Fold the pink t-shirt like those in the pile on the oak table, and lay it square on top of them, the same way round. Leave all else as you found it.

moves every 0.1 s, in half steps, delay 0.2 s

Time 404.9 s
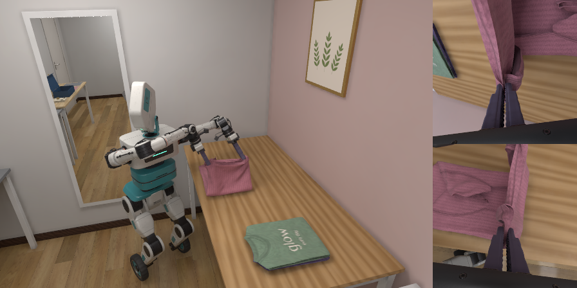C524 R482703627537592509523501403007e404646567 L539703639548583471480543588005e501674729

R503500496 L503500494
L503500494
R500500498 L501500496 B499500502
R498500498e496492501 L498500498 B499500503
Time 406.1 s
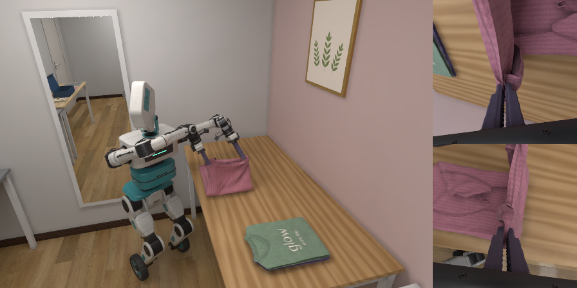C524 R483703627537592510524501403007e405645567 L539703640548582471479543588005e500672731

R498500488500504500500 L499500482500504500500 B500500510
R496500487500504500500 L497500479500504500500 B500500511
R494500485500504500500 L498500477500504500500 B500500512
R494500485500504500500 L498498477498504500500 B500500513
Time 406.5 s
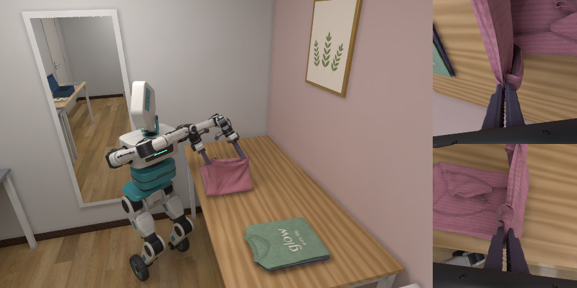C524 R483703628537592510524501403007e407645566 L539703641549583471479543588005e500670732

R496500485500504500500 L498498475498504500500 B500500514
R495500483498504500500 L498500473500504500500 B500500514
R495500481498506500500 L497500471500506500500 B500500515
R495500479500506500500 L497500469498506500500 B500500516
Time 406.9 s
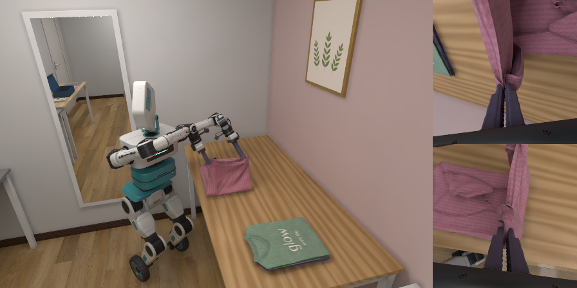C524 R483703629537592510525501403007e409644565 L539703642549583472478543588005e499669733

R493500481500506500500 L497500469498506500500 B500500516
R493500479500506500500 L497500467500506500500 B500500517
R494498477500506500500 L495498465500506498500 B500500518
R494500477500506500500 L495500465498506498500 B500500518
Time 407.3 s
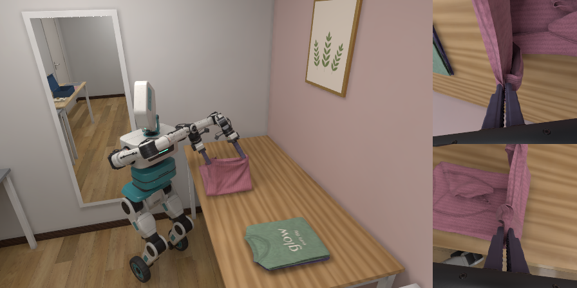C524 R483704629537592510525500403007e412644563 L539703643549583472478543587005e497667734

R492500476500508500500 L498500463498506500500e510486475 B500500519
R492500476500508502500 L496500461500508500500e510482473 B500500520
R492500474500508502500 L496498459500508500500 B500500520
R492500472500506500500 L496500459498508500500 B500500520
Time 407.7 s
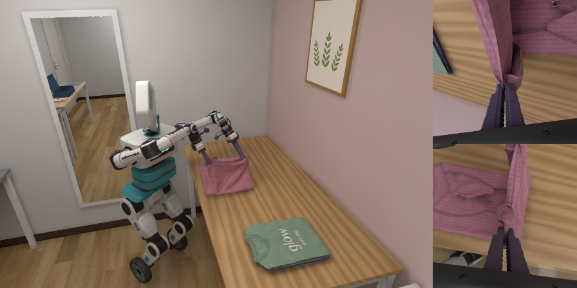C524 R484704629537592510525500403007e415644562 L539703644549583472477543587005e495664735

R492500472500506500500 L497500457498508500500 B500500521
R492500472500508500500 L495500457500508500500 B500500522
R492500472500508500500 L495500457500508500500 B500500522
R493498470500508500500e482492483 L495500455498508500500 B500500522
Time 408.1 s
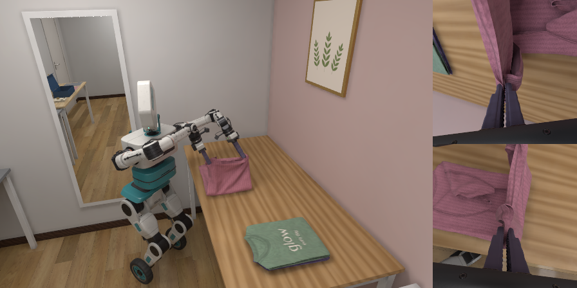C524 R484704630537592511526501404007e418644560 L539703645549583472477543587005e493662736

R491500470500510500500 L495500453498508500500 B500500523
R491500470500510500500 L495498453500508500500 B500500523
R491500468500508500500 L495498453500510500500 B500500523
R491500468500508500500 L496500451498510500500 B500500524
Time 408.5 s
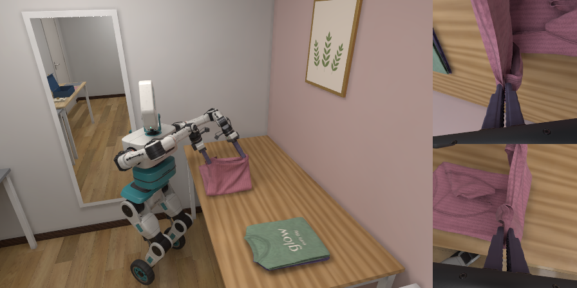C524 R484704630537592511526501404007e421643558 L539703645549583473476543587005e491661736

R491500468500510500500 L496500451498508498500 B500500524
R491500468500510502500 L496500449498508498500e512488463 B500500524
R491500466498510502500 L496500447500510500500 B500500525
R491500466498510500500 L496498449500510500500 B500500525
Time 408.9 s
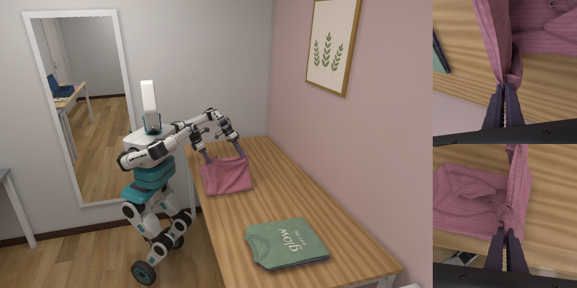C524 R484703631537592511527501404007e425643556 L539703646550582473476543587005e488659736

R491500468500508500500 L496500449498510500500 B500500525
R489500466500510500500 L494500446498510500500 B500500525
R489500466500510500500e479494478 L494500446500510500500 B500500525
R491500466500510500500e479494478 L496500447500510500500 B500500525
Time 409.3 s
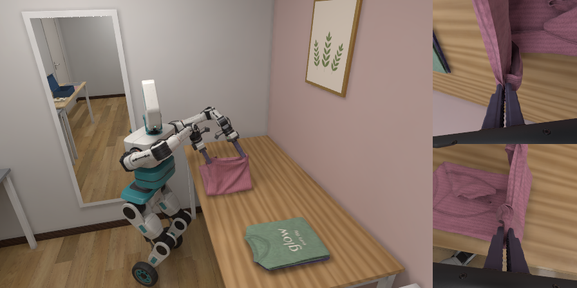C524 R484704631537592511527501404007e429643555 L540703646549583473476543587005e485658736

R491500466500510500500e479498476 L496500447498510500500 B500500525
R490500464500510500500 L496500447498510498500 B500500525
R490498464500510500500 L494498446500510498500 B500500525
R491498466500510502500 L494498446500510500500e511490459 B500500525
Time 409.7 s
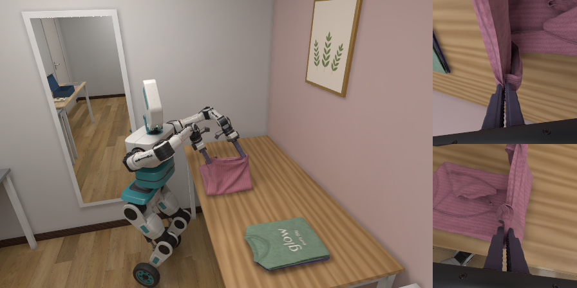C524 R484704631537592511527501404007e433642553 L540703647549583473476543587005e482657735

R491500466500510502500 L496500447498508500500 B500500525
R489502466498510500500 L496500447498508500500 B500500525
R489500466498510500500 L494500446500510500500 B500500525
R491500466500508500500 L496500449500510500500 B500500525
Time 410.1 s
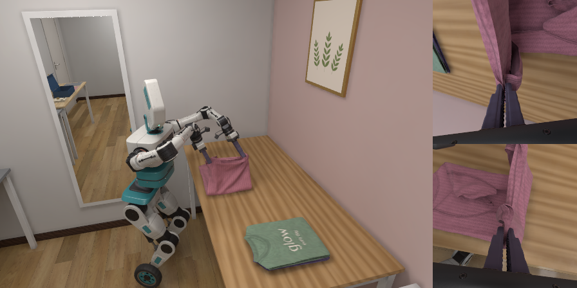C524 R484703631537592511527501404007e437642552 L540703647550583473475543587005e479656734

R492500464500508500500 L496500447498510500500 B500500525
R491500466500510500500 L496500447498510500500 B500500524
R491500466500510500500 L494498446498510498500 B500500523
R489500466500510500500 L494500446500510498500 B500500523
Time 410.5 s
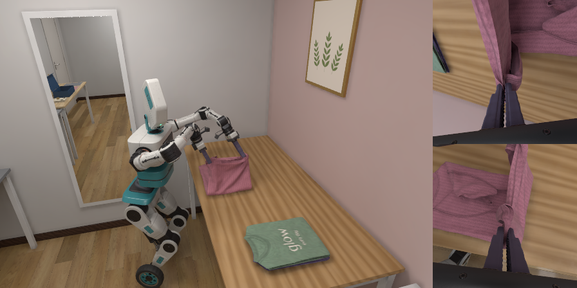C524 R484703631537592511528500404007e441643551 L540703647549583473475543587005e475657733

R491500466500510502500 L496500449500510500500e506494460 B500500523
R491500468500510502500e479498480 L496500451498508500500 B500500523
R491500470500508500500 L495498453498508500500 B500500523
R491500470498508500500 L495498453500508500500 B500500522
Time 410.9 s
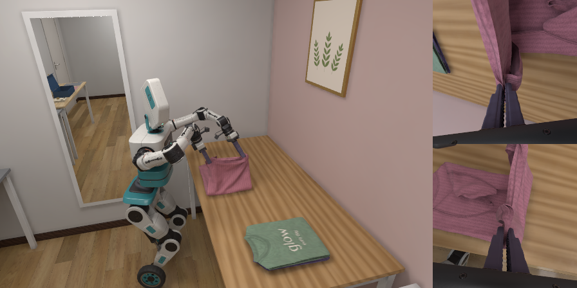C524 R484704631537592511527501404007e444644550 L540703647549583473476543587005e472656731

R491500468498510500500 L498500451500508500500 B500500521
R491500468500510500500 L498502451500510498500 B500500521
R493500470500508500500 L495500455498508498500 B500500521
R492500472500508500500 L495498457498508500500 B500500520
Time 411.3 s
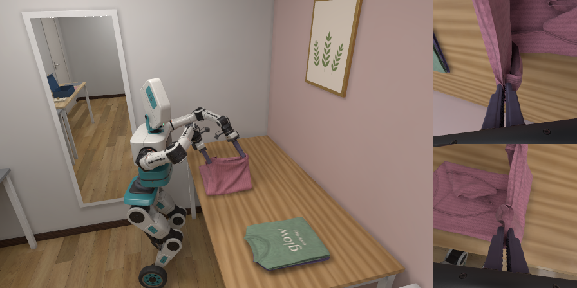C524 R484703631537592511527500404007e448644549 L540703647549583473475543587005e468657729

R492500472500508500500 L497500455498508500500 B500500519
R492500472500508500500 L497500455500508500500 B500500519
R492500472500508502500 L496500459500508500500e503494466 B500500519
R492500474500508502500 L496498461500506500500 B500500518
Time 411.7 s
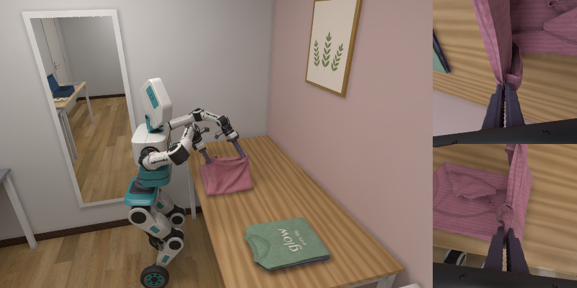C524 R484703631537592511527501404007e451646549 L539703646550582473476543587005e465658727

R494500475500506500500 L498498461498506498500 B500500517
R494500475500506500500 L498500461498508500500 B500500516
R494498475500508500500 L498500463500508500500 B500500515
R494500477498508500500 L497500465500506500500 B500500515
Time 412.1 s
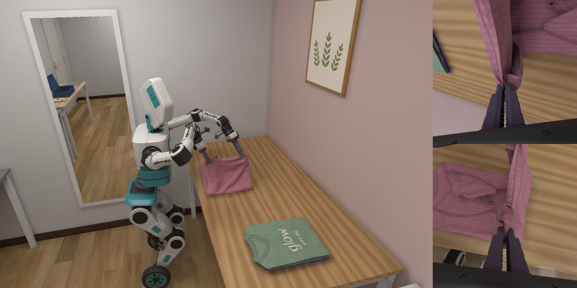C524 R484704631537592511527501404007e453647548 L540703646550582473476543587005e462658725

R493500479498506500500 L497500465500506498500 B500500514
R495500481500506500500e486500486 L497500467498506498500 B500500513
R495500481e484500483 L497500469498504500500 B500500513
R495500481500504500500 L497500471500504500500 B500500512
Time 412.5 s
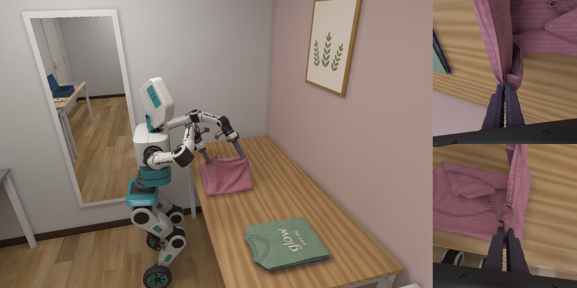C524 R484703630537592510526500404007e455648548 L540703645549582473477543587005e460658722

R495500483500506500500 L498500473500506500500 B500500511
R495500483500506500500 L498500475 B500500510
R494500485500504500500 L498500477500504500500 B500500510
R496500485500504500500 L500500478500504500500 B500500509
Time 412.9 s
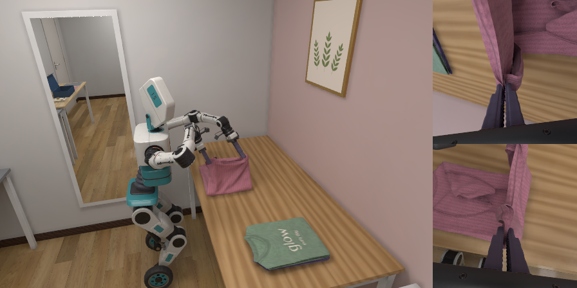C524 R484703630537592511526501403007e457649548 L539703645549583472477543587005e458659720

R496500487 L499500480498504500500 B500500508
R496500487500504500500 L499500480498504500500 B500500507
R498500489 L499498482 B500500506
R498500489498502500500 L499498484500502500500 B500500505
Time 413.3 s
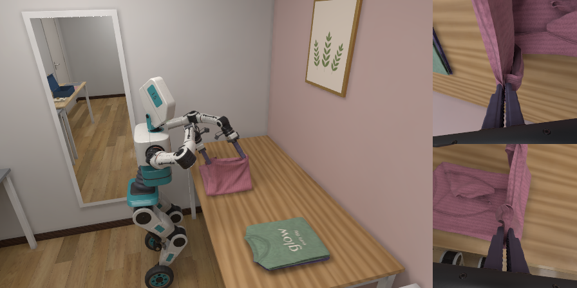C524 R484704629537592511526501403007e458650547 L539703644549583472477543587005e457659718

R497500491498502500500 L498500486 B500500504
R497500493500502500500 L500500490500502500500 B500500503
R499500494500502500500 L499500492 B500500503
R499498494500502500500 L499500492500502500500
